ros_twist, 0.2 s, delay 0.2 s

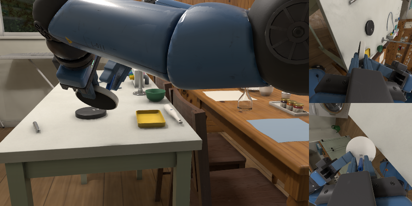R 634 -106 153, 20 64 -74, -8 -74 -67, 23. L 650 -51 144, 33 -68 -65, 6 -67 74, 15. Camera 287 417 266, 39 -88 -26, -91 -41 0

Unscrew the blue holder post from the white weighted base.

right_twist: {linear: {x: -0.006, y: -0.005, z: -0.002}, angular: {x: -0.12, y: 1.43, z: -1.58}}
right_gripper: {position: 0.023}
left_twist: {linear: {x: 0.000, y: 0.000, z: 0.000}, angular: {x: 0.00, y: 0.00, z: 0.00}}
left_gripper: {position: 0.000}
